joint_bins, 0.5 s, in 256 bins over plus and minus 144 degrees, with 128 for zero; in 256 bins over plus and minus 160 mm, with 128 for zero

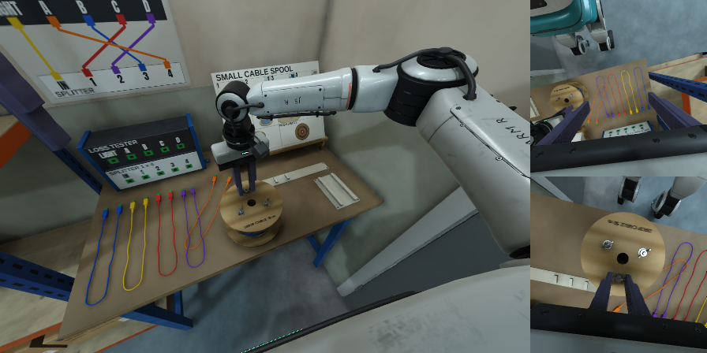R joints 100 19 -104 86 -80 81 -126, 490 -62 115, 0 0 -100, -19 98 0, 27. L joints 153 41 -120 95 -45 102 -133, 380 231 405, 0 0 -100, 0 100 0, 128. Torso joints 367. Base. Camera 147 -22 518, 67 -19 -72, -28 -96 0

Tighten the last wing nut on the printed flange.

129 128 126 128 130 126 176 32 128 128 128 128 128 128 128 255 129 128 128 128
